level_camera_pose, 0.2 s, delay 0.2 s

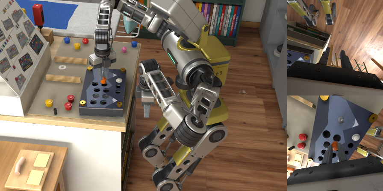R -141 1088 1400, -1 100 0, 84 1 54, 17. L 50 1055 1144, 0 100 0, 2 0 -100, 34. Base. Camera 2071, 2 65 76, 100 -4 0
R465772600499600500584501554017 L513764536500600500502500400034 B500500500

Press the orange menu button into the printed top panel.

R481773601500600500583500555008
